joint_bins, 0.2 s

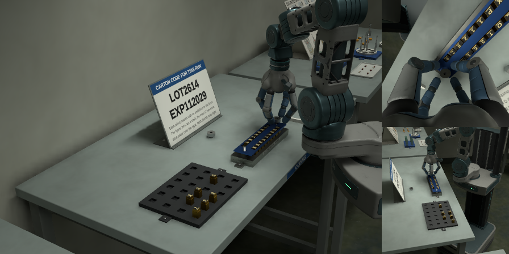R joints -1 76 -13 136 -1 57 -29, 291 -224 965, 1 0 -100, 71 -71 1, 42, tips 0 -30 158, 30 0 157, 0 30 158, -30 0 157. Torso joints 578. Base. Camera 706 1186 1604, -9 -90 -42, -99 11 -3

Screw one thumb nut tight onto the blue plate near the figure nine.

133 120 125 132 130 127 45 67 128 128 128 128 128 128 128 128 128 128 128 128 128 128 128 128
